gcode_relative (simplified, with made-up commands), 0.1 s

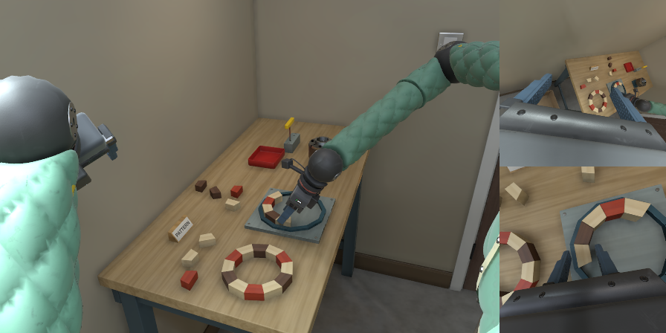R 649 -299 872, 53 7 -85, 14 -99 0, 46. L 711 255 1271, 57 -49 -66, -39 -87 31, 110. Base. Camera 227 547 1539, 47 -75 -47, -86 -51 -5

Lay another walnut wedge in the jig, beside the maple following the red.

T1 G91 G1 X16.1 Y-2.9 Z8.8 A0.0 B-0.3 C-2.5 S45.8
